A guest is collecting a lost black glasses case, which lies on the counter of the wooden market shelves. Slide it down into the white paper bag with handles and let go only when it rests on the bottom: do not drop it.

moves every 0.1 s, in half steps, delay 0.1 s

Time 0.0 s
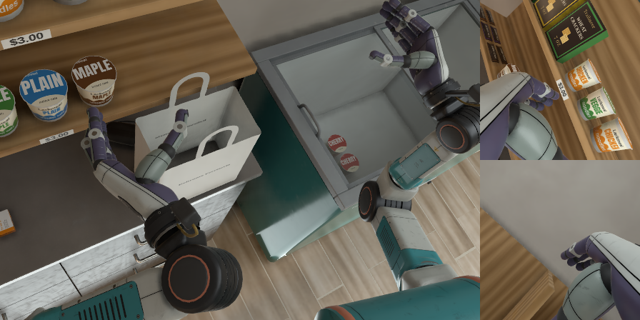C562 R596636383405495531532485594093t515490622i521603619m504605623r487605619l472601598e637725337 L495628322508500600595471492093t515510622i521397619m504395623r487394619l472398598e460672246

hold
R500502500e510502500 L500502500
R500508500e533506497 L500508500
R502518498e548514496 L502518498e499514496
R502526498e548522494 L502526498e497522495
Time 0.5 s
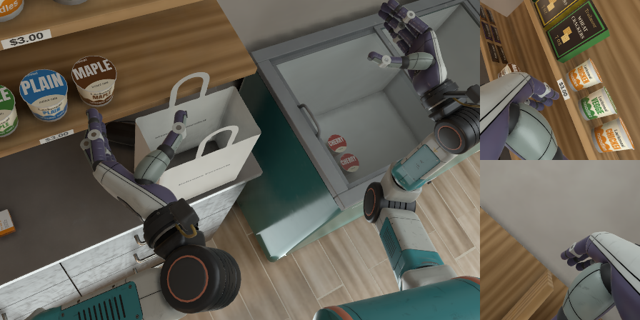C562 R596638383405495532532485594093t515490622i521603619m504605623r487605619l472601598e640726336 L495629322508500600595471492093t515510622i521397619m504395623r487394619l472398598e460673246

R500536500e546528494 L500534498e499532496
R500542500e544534493 L500544500e497538495
R500550500e541540490 L500550500e497544495
R500546498e532538493 L500546500e498544498
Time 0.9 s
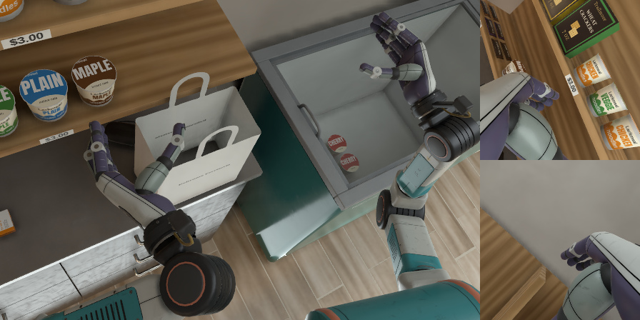C562 R596647383405495532532485594093t515490622i521603619m504605623r487605619l472601598e651732335 L496638322509500600595471492093t515510622i521397619m504395623r487394619l472398598e459680244

R500544498e526536493 L500544500e498542500
R500538500e521532498 L498538500e498538500
R500542500e521534498 L498542500e498540500
R500542500e521536498 L500544500e498542502
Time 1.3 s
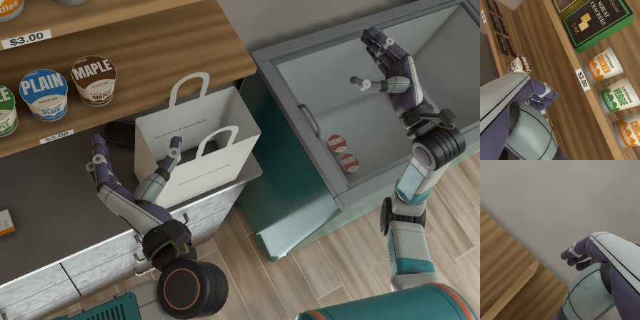C562 R596656383405495532532485594093t515490622i521603619m504605623r487605619l472601598e657740333 L495648322509500600595471492093t515510622i521397619m504395623r487394619l472398598e459689244

R500542498e517536498 L502542498e500540502
R500538498e515534499 L500538498e499538504
R500540500e516534499 L500538500e498538502
R500542500e517536498 L500542500e498540502
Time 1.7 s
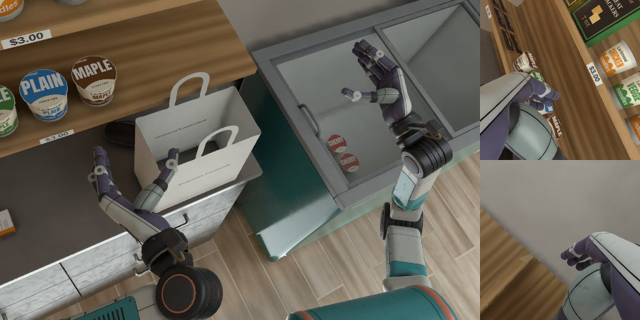C562 R596666383405495531532485594093t515490622i521603619m504605623r487605619l472601598e661749333 L495658322508500600595471492093t515510622i521397619m504395623r487394619l472398598e459698244

R500540500e515534499 L500540500e497540503
R500536500e512532501 L500536498e499538504
R500536498e512530503 L500536498e499536506
R502542498e515536499 L500542500e497540503
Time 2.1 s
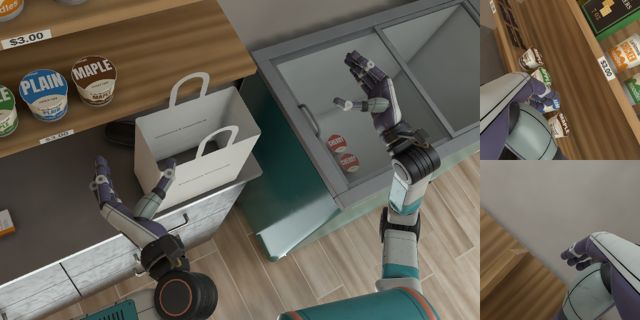C562 R596675383405495531532485594093t515490622i521603619m504605623r487605619l472601598e664756333 L495666322508500600595471492093t515510622i521397619m504395623r487394619l472398598e458707245

R502542500e515536499 L500542500e497540503
R500540500e512534501 L502540500e497538505
R498540498e512534501 L500540500e497540505
R500542498e512534501 L500542500e497540505
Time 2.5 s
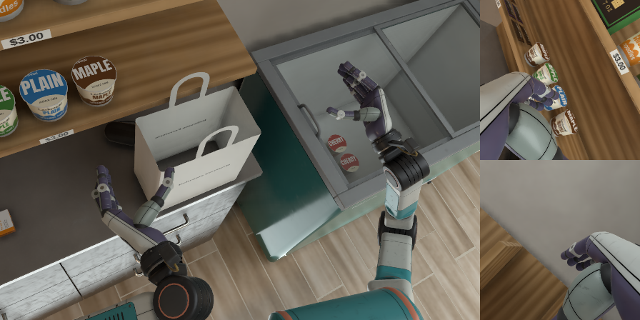C562 R596685383405495531532485594093t515490622i521603619m504605623r487605619l472601598e667764333 L495676322508500600595471492093t515510622i521397619m504395623r487394619l472398598e458716246

R500542500e514534501 L500542498e497540505
R500542500e515534499 L500542498e497540505
R500540498e515532499 L500540498e497538505
R500536498e514528501 L500536498e496536507
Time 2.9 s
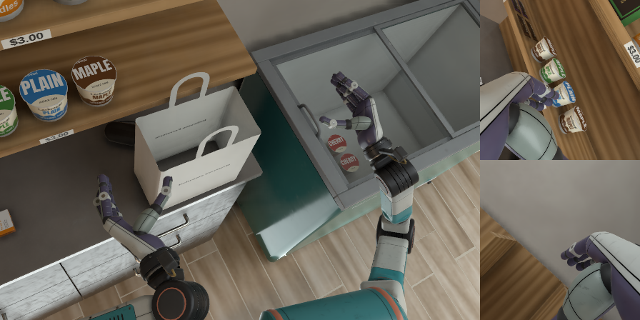C562 R596694383405495531532485594093t515490622i521603619m504605623r487605619l472601598e670772333 L495686322508500600595471492093t515510622i521397619m504395623r487394619l472398598e457725247

R502528498e515522505 L500528498e498532510
R502518498e515512505 L502518498e498520508
R500508498e512502501 L502508498e499510504
Re509498496 Le500502500
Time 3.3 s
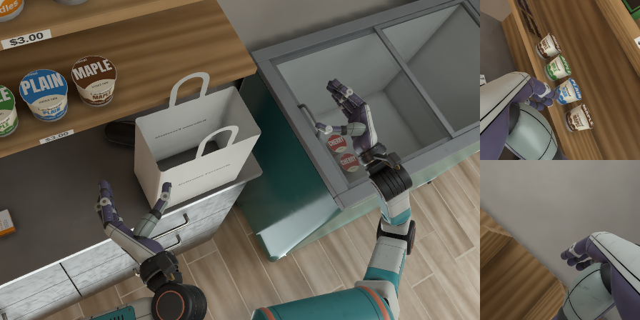C562 R596700383405495532532485594093t515490622i521603619m504605623r487605619l472601598e674777333 L495691322509500600595471492093t515510622i521397619m504395623r487394619l472398598e456732248

hold
hold
R500502500 L500502500
hold
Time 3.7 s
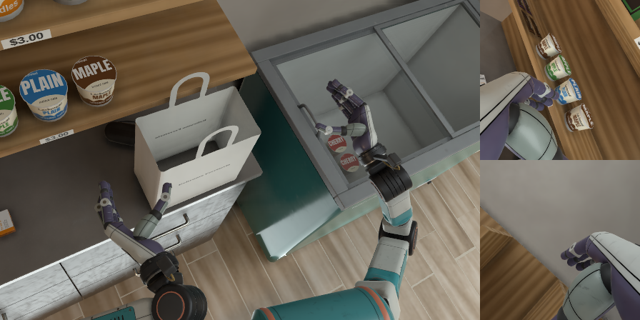C562 R596700383405495531532485594093t515490622i521603619m504605623r487605619l472601598e675776333 L495691322509500600595471492093t515510622i521397619m504395623r487394619l472398598e456732248

hold
Li498500500m500513501r500505502l500501500
Li496500500m500537495r500526502l501514506
Li495500500m501559477r501558488l504542504
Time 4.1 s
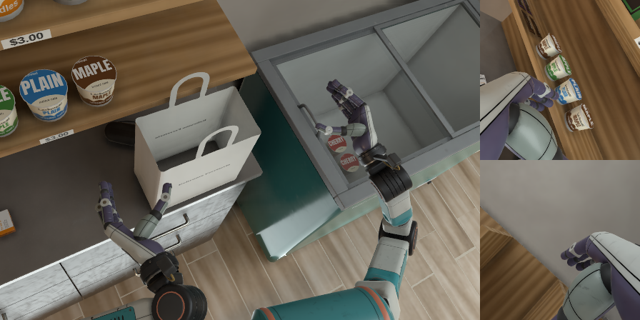C562 R596700383405495531532485594093t515490622i521603619m504605623r487605619l472601598e675776333 L495691322509500600595471492093t515510622i520397619m504402624r487397621l472399599e456732248

Lm502552467r503564464l508560486
Lm502531470r504546458l508552469
Li499500500r503518473l506528471
Lm501504493r501504487l503508484
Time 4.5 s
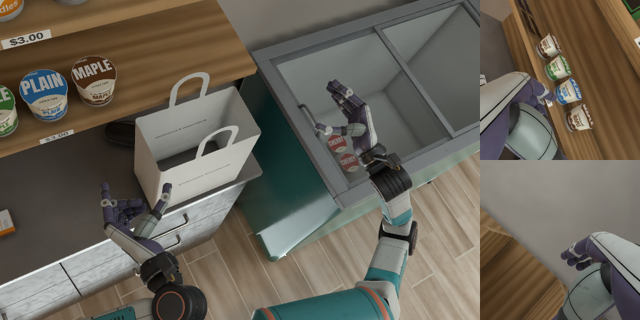C562 R596700383405495531532485594093t515490622i521603619m504605623r487605619l472601598e675776333 L495691322508500600595471492066t515510622i516397619m506461591r491467587l479463583e456732248

Lr500501495l502502493
Lr500501496 E505493
Lm500500499 E520471
Ll501501498 E542441
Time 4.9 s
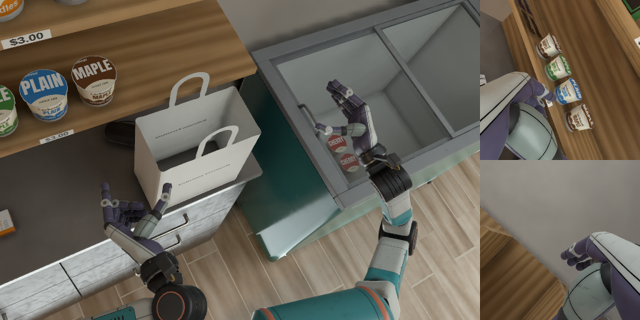C562 R596700383405495531532485594093t515490622i521603619m504605623r487605619l472601598e675776333 L495691322509500600595471492064t515510622i516397619m507464587r491469579l481467572e456732248

Lr500500499 E559417
Ll501500499 E563411
E551427
hold
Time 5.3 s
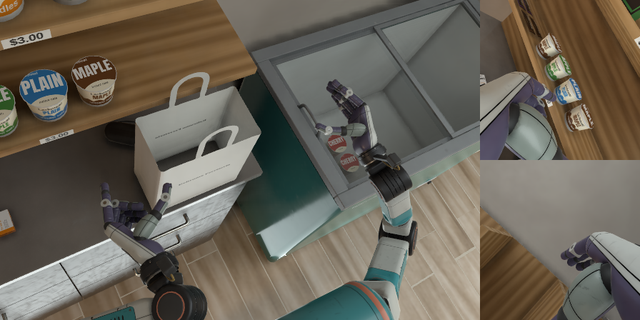C562 R596700383405495531532485594093t515490622i521603619m504605623r487605619l472601598e675777333 L495691322509500600595471492065t515510622i516397619m506464587r491469578l481468570e456732248

hold
hold
hold
hold
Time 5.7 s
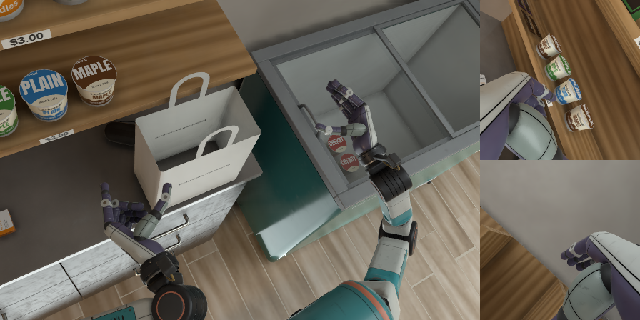C562 R596700383405495531532485594093t515490622i521603619m504605623r487605619l472601598e675777333 L495691322508500600595471492065t515510622i516397619m506464587r491469578l481468570e456732248

hold
hold
hold
L503502502499502497500
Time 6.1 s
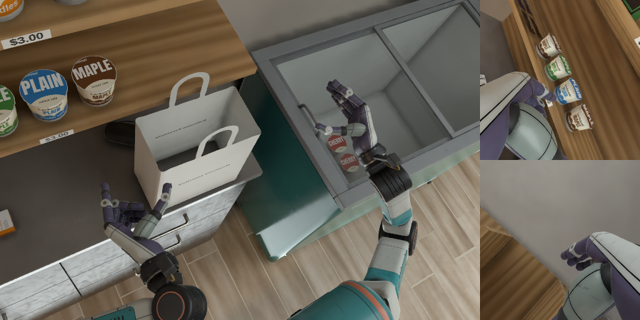C562 R596700383405495531532485594093t515490622i521603619m504605623r487605619l472601598e675777333 L495691322508500600595471492065t515510622i516397619m506464587r491469578l481468570e456732248

L509508508499506495500
L516514512499512490500e497506493
L523520516498518485500e496504486
L531524518494524478500e495508488
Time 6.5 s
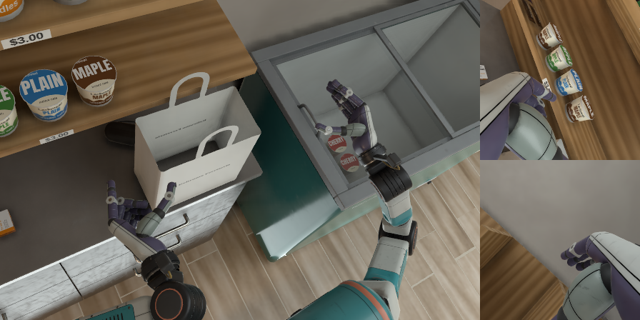C562 R596700383405495531532485594093t515490622i521603619m504605623r487605619l472601598e675777333 L498694324515500599593465486065t515510622i516397619m506464587r491469578l481468570e456733248

L542532520494528471500e498512492
L548538521492530463500e496516491
L555538517490534454500e496514486
L564538510486536445500e495516485
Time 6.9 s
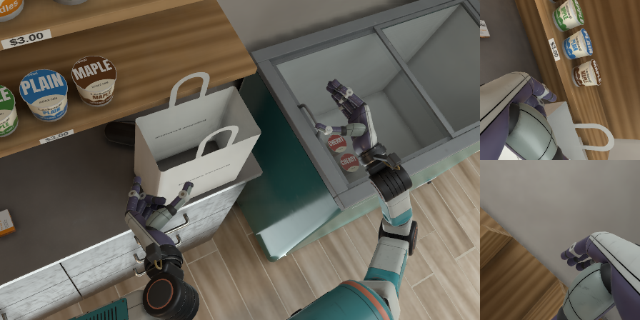C562 R596700383405495531532485594093t515490622i521603619m504605623r487605619l472601598e675776333 L509701329536498593576443470065t515510622i516397619m506464587r491469578l481468570e456735247

L570536504484536437500e496516484
L572528496480536428500e495518481
L572520489476536418500e494522478
L566506483472532409500e494524478
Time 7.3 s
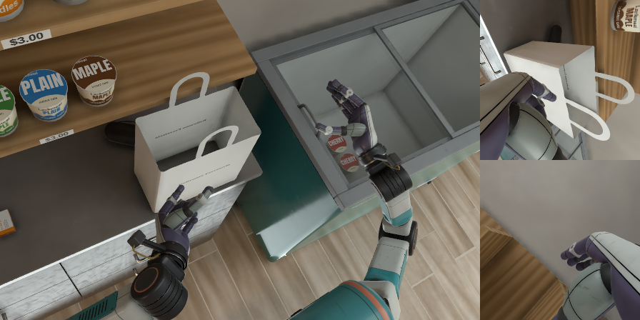C562 R596700383405495531532485594093t515490622i521603619m504605623r487605619l472601598e675776333 L525708329556485582528410465065t515510622i516397619m506463587r491469578l481468570e455739243

L559490479468528402500e495518476
L548476477463526397500e495520476
L531462479460524390500e499524478
L508450486456520386500e497522473
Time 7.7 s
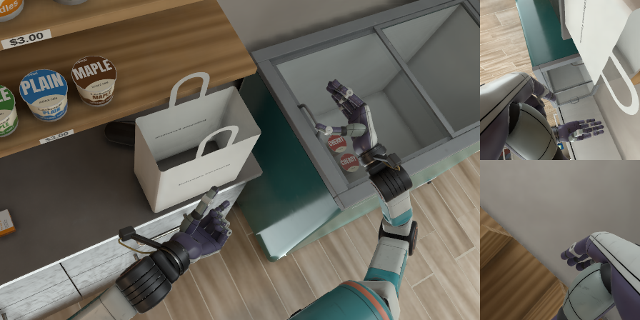C562 R596700383405495531532485594093t515490622i521603619m504605623r487605619l472601598e675777333 L537704324551463577451413491065t515510622i516397619m506463587r491469578l481468570e454743239

L486442496452516385500e498518476
L464442506450512384500e499520478
L442448519449510382500e501520479
L423460529450506384500
